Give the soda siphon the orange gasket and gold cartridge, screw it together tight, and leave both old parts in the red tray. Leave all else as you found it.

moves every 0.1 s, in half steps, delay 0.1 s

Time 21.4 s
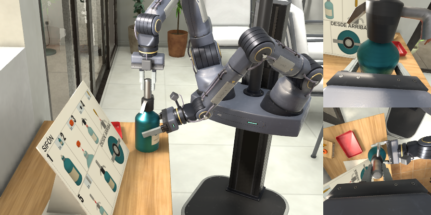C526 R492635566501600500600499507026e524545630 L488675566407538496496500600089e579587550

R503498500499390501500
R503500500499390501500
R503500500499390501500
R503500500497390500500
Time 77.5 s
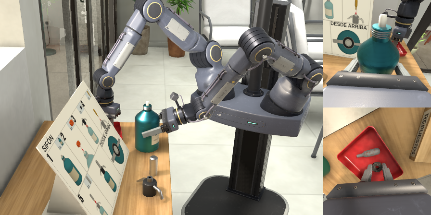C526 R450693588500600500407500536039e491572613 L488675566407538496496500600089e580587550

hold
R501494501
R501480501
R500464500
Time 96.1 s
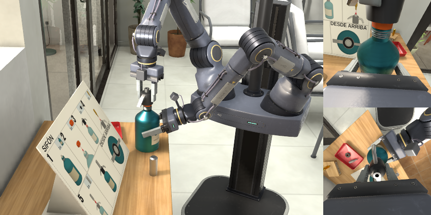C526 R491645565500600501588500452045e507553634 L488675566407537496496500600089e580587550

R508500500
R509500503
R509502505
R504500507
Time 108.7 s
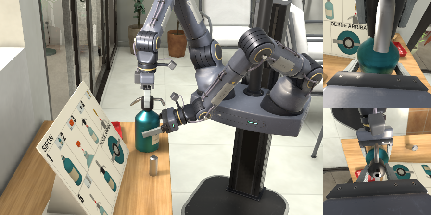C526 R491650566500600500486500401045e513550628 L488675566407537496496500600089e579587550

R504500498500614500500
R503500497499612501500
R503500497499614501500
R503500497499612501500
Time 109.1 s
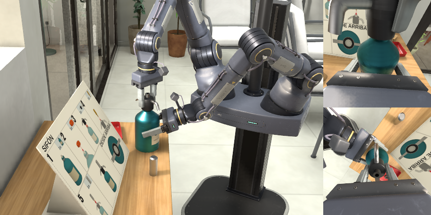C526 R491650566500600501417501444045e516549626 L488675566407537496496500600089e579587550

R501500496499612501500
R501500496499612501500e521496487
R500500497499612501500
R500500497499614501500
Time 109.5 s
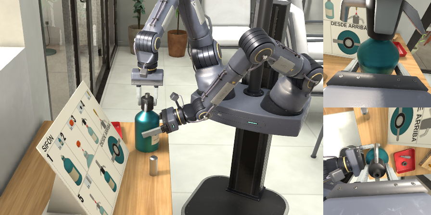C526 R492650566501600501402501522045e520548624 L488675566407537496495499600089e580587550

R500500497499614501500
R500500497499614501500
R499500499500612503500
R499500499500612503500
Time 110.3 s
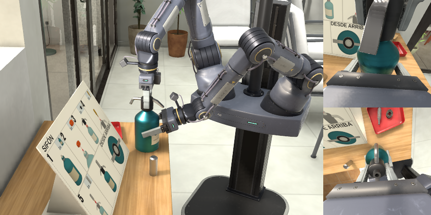C526 R492650565501600500530500595045e528547618 L487675566407537496496500600089e579587550

R499500501501612501500
R499500501501614501500
R499500501501614501500
R500500503501614501500
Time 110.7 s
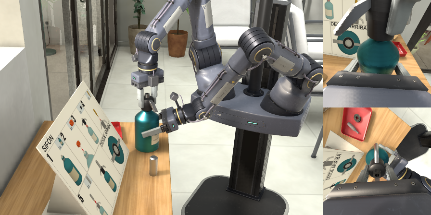C526 R492650565500600500590500543045e535547613 L487675566407537496496500600089e579587550

R500500503501614501500
R500500503501614501500
R500500503500612500500
R502500504500604500500e545518455
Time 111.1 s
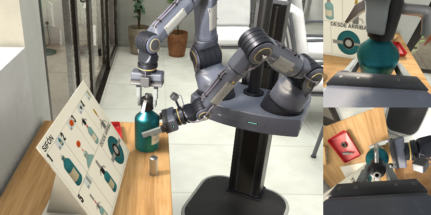C526 R491651565500600500593500463045e543548606 L488675566407537496496500600089e579587550

R503500503500584500500e555526444
R501500501500558500500e546526450
hold
R501498501500506500500
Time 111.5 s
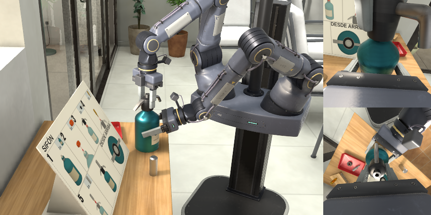C526 R491651565500600500569500427045e551552597 L488675566407537496496500600089e579587550

R503498503
R503498503500500500515
hold
hold
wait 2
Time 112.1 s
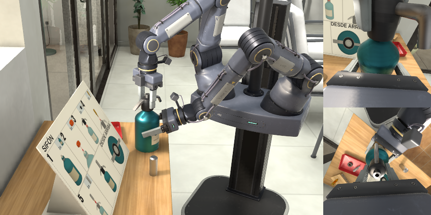C526 R491651565500600500568500427060e551552598 L488675566407537496496500600089e579587550

hold
hold
R501490501500486500500e504502498
R501474501500462500500e507498507
R503460500500432500500e495484526
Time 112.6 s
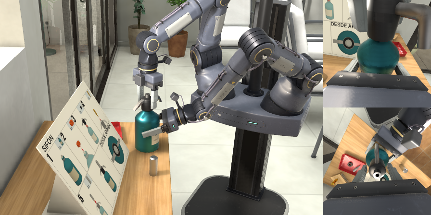C526 R491649565500600500573500432060e552552598 L488675566407537496496500600089e579587550

R503458500500408500500e476474546
R501468501500394500500e455470560
R501478501500386500500
R500488500500386500500
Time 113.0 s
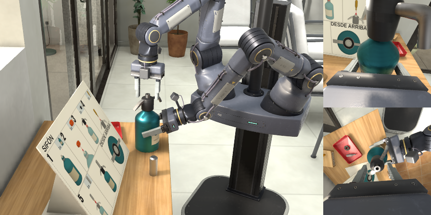C526 R492642565500600500600500493060e545546610 L488675566407537496496500600089e579587550

R501496501500384500500
R501498501500386500500
R501498501500388500500
R501498501500386500500
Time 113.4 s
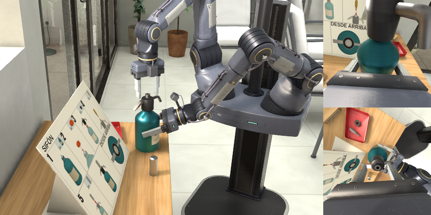C526 R491641565500600500572500570060e537545617 L488675566407537496496500600089e579587550

R501498501500386500500
R503500500500388500500
R503498500500386500500
R503498503500386500500
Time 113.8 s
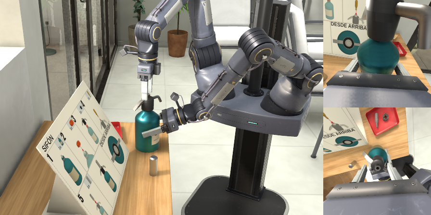C526 R491641565500600500497500600060e530545622 L488675566407537496496500600089e579587550

R503498503500386500500
R503500500500386500500
R503498500500386500500
R501498501500388500500
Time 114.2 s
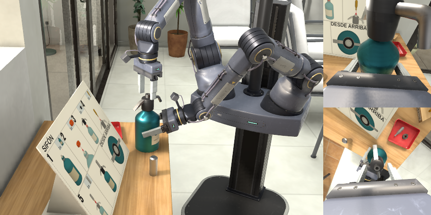C526 R491641565500600500424500565060e525545626 L488675566407537496496500600089e579587550

R501498501500388500500
R501498501500386500500
R503498500500386500500e492504503
R503500500500388500500
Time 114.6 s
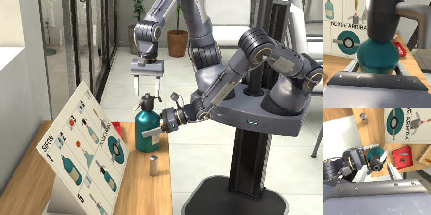C526 R491641565500600500401500487060e522546628 L488675566407537496496500600089e579587550

R503500500500388500500
R501498501500388500500
R501498501499386501500
R501498501499388501500
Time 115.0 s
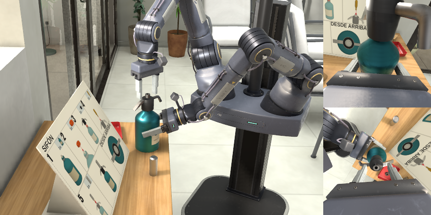C526 R491641565501600500441501419060e520547629 L488675566407537496496500600089e579587550

R503498503500384500500
R503500500500388500500
R503506500500388500500
R501516501500388500500
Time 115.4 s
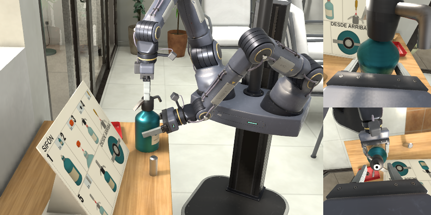C526 R491641565500600500520500402060e517548630 L488675566407537496496500600089e579587550

R501528501500386500500
R503536500500402500500
R503538500499422501500
R503528503499450501500
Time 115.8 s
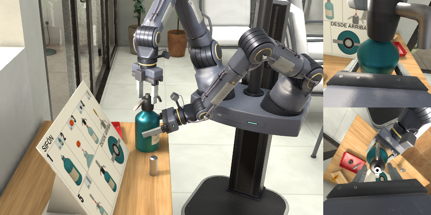C526 R491648565500600501582500443060e513550629 L488675566407537496496500600089e579587550

R501512501
R503502500500496500500
hold
R501498501500500500474
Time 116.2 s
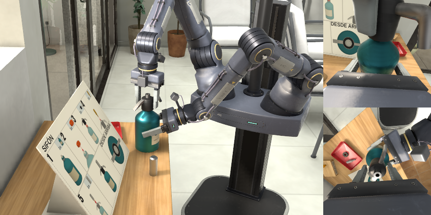C526 R491651565500600500590500456060e513550628 L488675566407537496496500600089e579587550

hold
hold
hold
hold
hold
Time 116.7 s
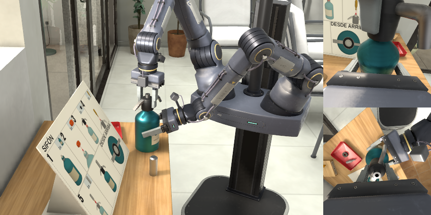C526 R492651565500600500590500456045e513550628 L488675566407537496496500600089e579587550

R501498501500502500500
R501498501500520500500
R501498501500546500500
R501498501500576500500
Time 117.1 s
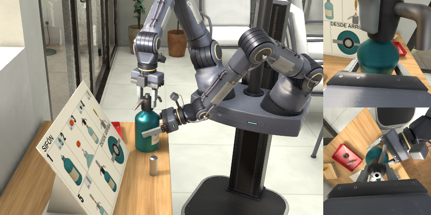C526 R491651565500600500582500442045e513550628 L488675566407537496496500600089e579587550

R501498501500598500500e517494488
R503498500500602500500
R503498500500596500500
R503498500500588500500
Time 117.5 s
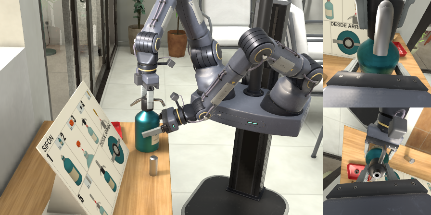C526 R491651565500600500525500403045e516549626 L488675566407537496496500600089e579587550

R503498500500588500500
R503498500500586500500
R503498500500586500500
R503498497500586500500
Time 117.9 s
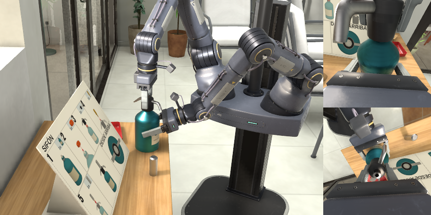C526 R491651566500600500463500407045e518548625 L488675566407537496496500600089e579587550

R503498497500584500500
R503498497499586501500
R503498497499584501500e518496487
R501498499499584501500
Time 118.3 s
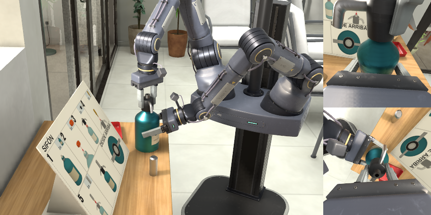C526 R491651566500600501415501447045e521548623 L488675566407537496496500600089e580587549

R501498499499586501500
R501498499499588501500
R501498499499584501500
R500498497499584501500
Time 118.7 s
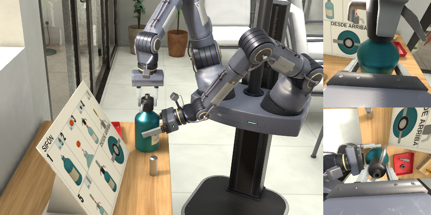C526 R492651566500600500400500506045e524547621 L488675566407537496496500600089e580587550

R500498497499586501500
R500498497499586501500e523498481
R500498497499584501500
R500498497499586501500
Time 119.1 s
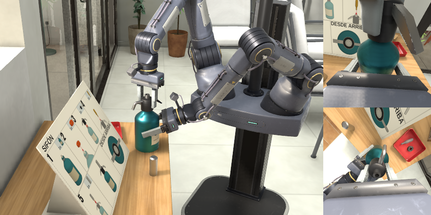C526 R492651566501600500423500564045e528547617 L488675565407537496496500600089e579587550

R499498499499586501500
R501498501500494500500 L501498501500500500500
hold
hold
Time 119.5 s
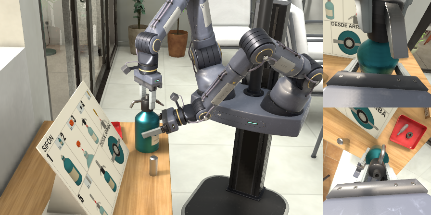C526 R492651565501600500434500575045e529546617 L487675565407537494494500600089e579587551

hold
hold
R504498501500492500515
hold
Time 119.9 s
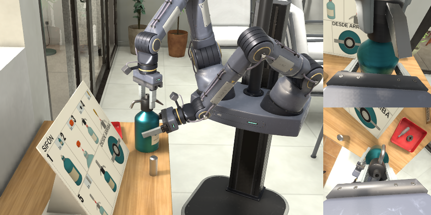C526 R492651565501600500433500574045e529546617 L487675565407537494494500600089e579587551

hold
hold
hold
R501486501
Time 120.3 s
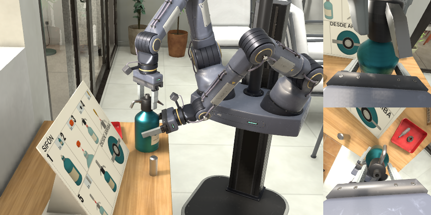C526 R492651566501600500431501572060e529546617 L487675566407537497497500600089e580587549

R501468501
R501444501
R499426501
R479426508500504500500
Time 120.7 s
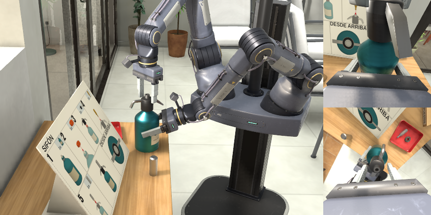C526 R492641566501600500431501572060e530545623 L487675566407537497497500600089e580587549

R451442517501506501500
R418476530501508501500
R392508536500510500500
R380530541500512500500e460526449
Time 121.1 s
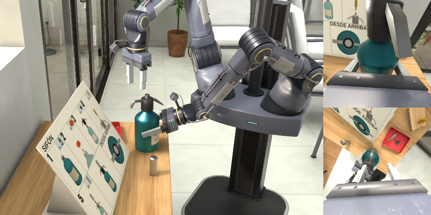C526 R476635571501600500435500576060e525546623 L488675566407537497496500600089e580587549

R378542542500514500500
R385550538501514501500
R385556541500514503500
R387560539500514503500
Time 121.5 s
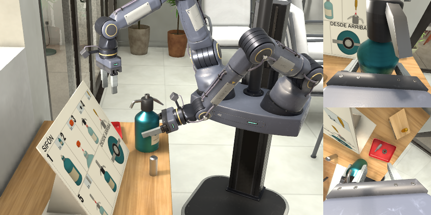C526 R450645579501600501443500582060e513554613 L488675566407537497496500600089e580587549

R387564539499516501500
R392568536499514501500
R397570535500512503500
R408570532500512503500
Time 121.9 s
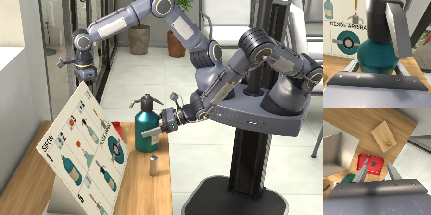C526 R427659588501600501452500588060e496570607 L488675566407537497496500600089e580587549

R424566525499510501500
R452550516
R476536508
R493516502500502503500
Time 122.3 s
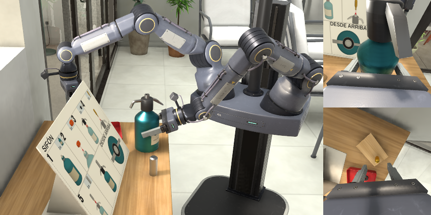C526 R415671592501600500456500590060e486583607 L487675566407537497496500600089e580587549

R500504500
hold
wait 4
R503496500
hold
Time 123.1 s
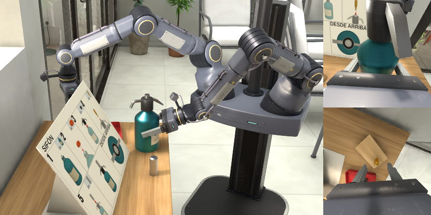C526 R415672592500600501456499590060e486583607 L487675566407537497496500600089e580587549

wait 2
R503508500500500500480 L503502500
R501522499 L503504500
R500540500
R500548500
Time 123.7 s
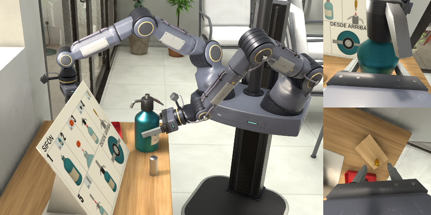C526 R414677591500600501456499590047e485586606 L487675566407537497496500600089e580587549

R503540500
R503526500
hold
R501502501
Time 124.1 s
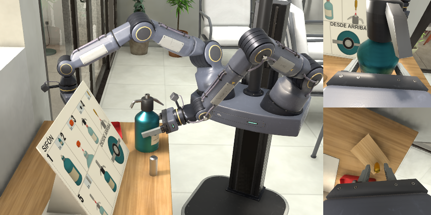C526 R414683591500600501456499590040e483589606 L487675566407537497496500600089e580587549

hold
hold
R503498500499500499467
hold
hold
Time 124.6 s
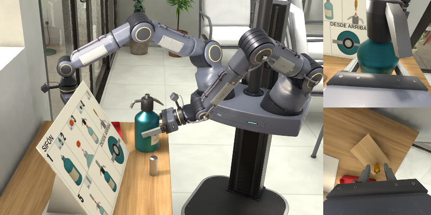C526 R414683591501600500456500590040e483589606 L487675566407537497496500600089e580587549

R501496501
hold
hold
R501490501
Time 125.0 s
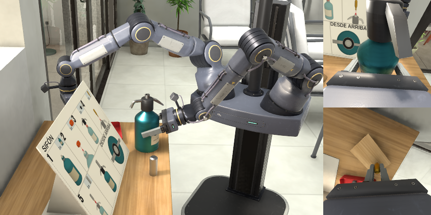C526 R414683591501600500456500590016e483589606 L487675566407537497496500600089e580587549

R503476500
R510458498500498503500e515476495
R522442494500494503500e527460495
R543428486500488500500e540440499
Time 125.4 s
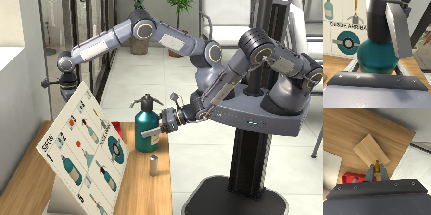C526 R416676591499600500455500589016e486584606 L487675565407537497496500600089e580587549

R571418479501482499500
R591416473500476500500
R599420470500472500500
R599424470501470499500
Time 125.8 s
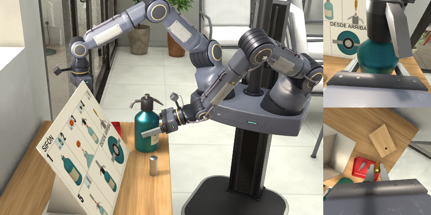C526 R433659585499600500441500581016e500565608 L487675565407537497497500600089e580587549

R601426468501470499500
R604428468501468499500
R606428468499468499500
R604432468500468500500
